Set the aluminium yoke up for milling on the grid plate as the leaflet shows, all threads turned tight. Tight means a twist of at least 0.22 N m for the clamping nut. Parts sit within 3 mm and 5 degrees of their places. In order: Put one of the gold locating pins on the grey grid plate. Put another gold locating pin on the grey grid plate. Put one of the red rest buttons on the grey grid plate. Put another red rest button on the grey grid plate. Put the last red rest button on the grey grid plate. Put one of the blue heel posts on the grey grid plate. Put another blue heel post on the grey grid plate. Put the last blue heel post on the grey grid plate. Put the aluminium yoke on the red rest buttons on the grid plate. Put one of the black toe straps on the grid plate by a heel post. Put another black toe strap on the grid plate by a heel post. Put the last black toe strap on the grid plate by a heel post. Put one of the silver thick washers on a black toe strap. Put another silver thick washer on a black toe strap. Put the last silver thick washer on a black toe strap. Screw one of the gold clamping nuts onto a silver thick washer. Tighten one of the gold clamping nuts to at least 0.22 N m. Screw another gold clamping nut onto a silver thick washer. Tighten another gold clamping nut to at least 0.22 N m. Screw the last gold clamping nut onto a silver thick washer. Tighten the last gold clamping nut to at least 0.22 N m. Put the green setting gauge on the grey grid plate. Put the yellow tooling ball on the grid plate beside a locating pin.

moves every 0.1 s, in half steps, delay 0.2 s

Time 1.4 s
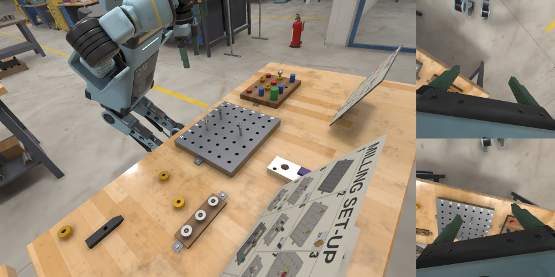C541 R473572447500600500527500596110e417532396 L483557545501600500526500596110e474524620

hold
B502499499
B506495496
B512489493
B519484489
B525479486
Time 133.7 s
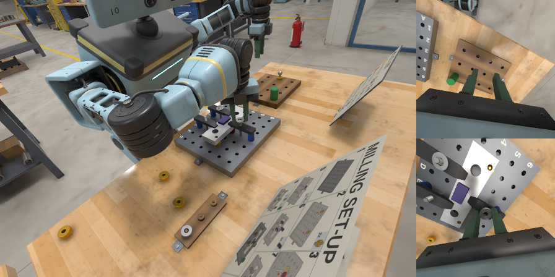C541 R509604387500600500600500505027e458555330 L541587477500600500550500587034e526553550

R500516500
R500510500
hold
hold
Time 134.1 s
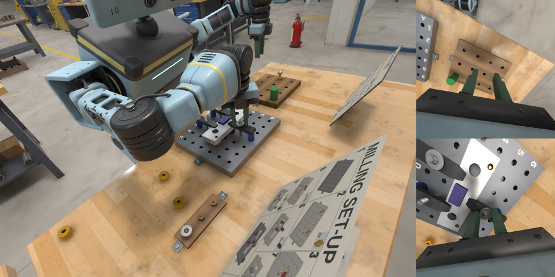C541 R509608387500600500600500505027e458557330 L541587477500600500550500587034e526553550

R500502500500500500513
hold
hold
hold
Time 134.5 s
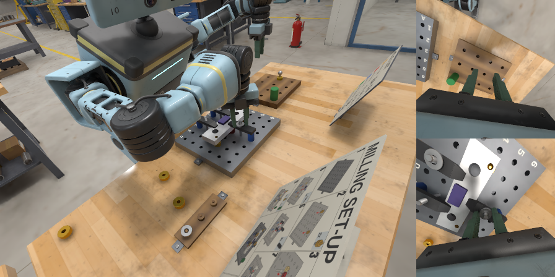C541 R509608387500600500600500505035e458558330 L541587477500600500550500587034e526553550

R498494500
R498478498
R491460483500498500500
R478450461500494500500
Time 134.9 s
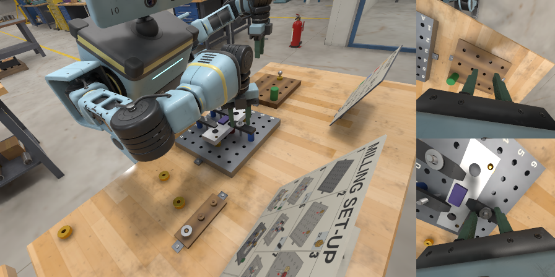C541 R509607387500600500600500505040e458557330 L541587477500600500550500587034e526553550

R465456436500488500504
R455472415500478500500
R449488407500470500500e419500443
R447498405500464500500e413506447
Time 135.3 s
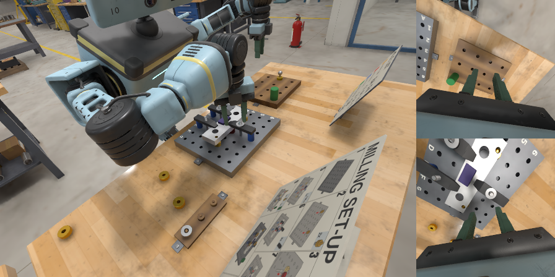C541 R503598377501600500599500512044e451554325 L541587477500600500550500587034e526553550

R449500405500460500500e410512453
R449500405498458502500
R449500403498456502500
R449500405500456500500
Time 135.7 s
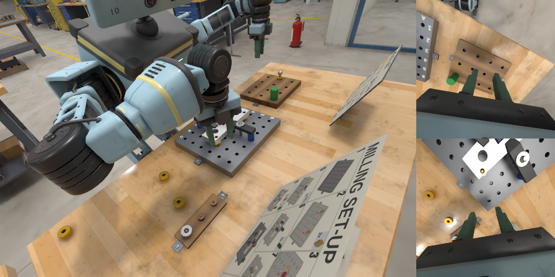C541 R492597355501600500592499539044e432555313 L541587477500600500550500587034e526553550

R447500405500456500500
R449500405498456500500
R451502405498458500500e422504492
R449508405498462500500e422504496
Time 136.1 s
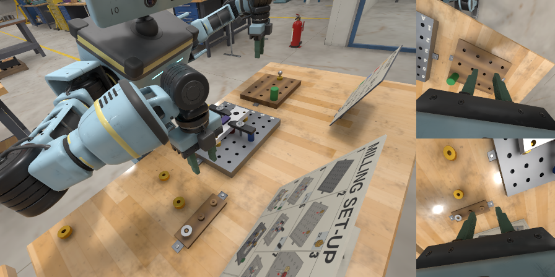C541 R480597334500600500574499567044e412559307 L541587477500600500550500587034e526553550

R453526411498466500500e434512500
R460550424500468500500
R473570444500478500500
R484582469498490502500
